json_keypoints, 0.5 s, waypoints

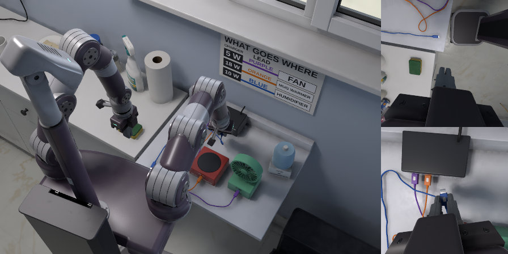R 567 -183 79, 33 3 -94, 11 -99 1, 16. L 311 98 260, -1 1 -100, -99 17 1, 2. Base. Camera -466 -505 1575, 54 24 -80, 38 -92 -2
{"right": {"points": [527.0, -187.1, 192.4, 565.2, -165.4, 79.2, 569.1, -201.3, 79.4]}, "left": {"points": [312.0, 96.9, 379.6, 300.0, 99.8, 259.7, 321.7, 96.0, 259.5]}, "base": [0.0, 0.0, 0.000]}

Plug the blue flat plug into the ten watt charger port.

{"right": {"points": [536.6, -193.7, 183.7, 578.3, -190.1, 70.8, 575.5, -209.9, 70.9]}, "left": {"points": [312.3, 97.2, 379.3, 298.3, 100.5, 259.5, 323.9, 96.0, 259.2]}, "base": [0.4, -0.3, 0.000]}
